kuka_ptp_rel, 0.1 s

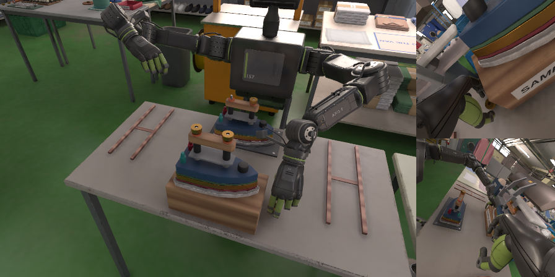R joints 120 66 -91 81 138 -89 -42, 438 -302 252, -3 20 -98, 33 93 18, 20, tips 16 22 106, 17 71 107, 6 44 74, -10 41 66, -22 39 59. L joints 108 28 -120 74 84 -47 51, 655 166 29, 0 0 -100, -100 5 0, 39, tips 15 -21 124, 24 -75 125, 7 -75 125, -10 -40 66, -21 -39 60. Torso joints 235. Base. Camera 1165 142 667, -72 -26 -64, -34 94 0

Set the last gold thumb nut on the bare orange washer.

R: GRIP(20.5)
L: PTP_REL {A1 -0.30, A2 0.00, A3 -0.08, A4 0.01, A5 -0.32, A6 0.25, A7 0.24}
L: GRIP(41.4)
